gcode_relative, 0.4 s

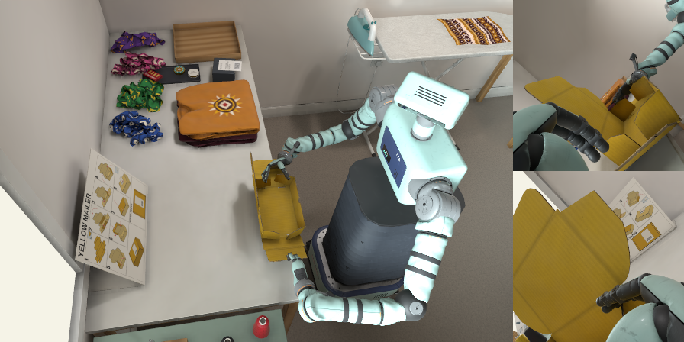R 473 -114 76, 4 100 5, 100 -4 4, 79, tips 17 -6 105, 18 86 105, 8 86 106. L 492 258 96, 8 -53 -85, -11 84 -53, 32, tips 12 -17 104, 18 -61 105, 4 -62 106. Base. Camera 754 755 1368, -13 -57 -81, -99 16 4

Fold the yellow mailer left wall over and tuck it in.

T1 G91 G1 X0.0 Y0.0 Z0.0 A0.0 B0.0 C0.0 S80.6
T2 G91 G1 X-4.3 Y-25.7 Z-36.3 A-8.7 B-1.1 C1.5 S32.3
